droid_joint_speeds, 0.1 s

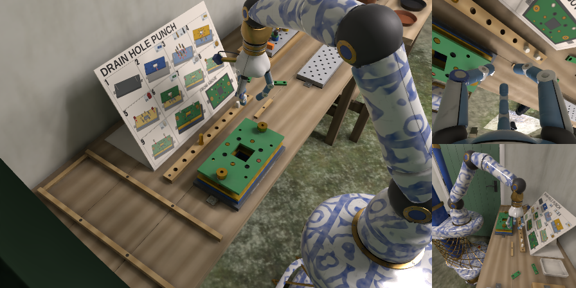R joints -10 30 -36 92 19 64 57, 525 -137 103, 1 0 -100, 4 -100 0, 40, tips 0 -28 147, 24 14 147, -25 14 146. Torso joints 438. Base. Camera 166 562 768, 37 -56 -75, -82 -57 2

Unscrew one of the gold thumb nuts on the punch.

[-0.57, -0.20, -0.51, 0.48, 0.11, -0.17, 1.86, 0.72, 0.000, 0.000, 0.000, 0.000, 0.000, 0.000, 0.000, 0.000, 0.000, -0.003, 0.000, 0.000, 0.00]
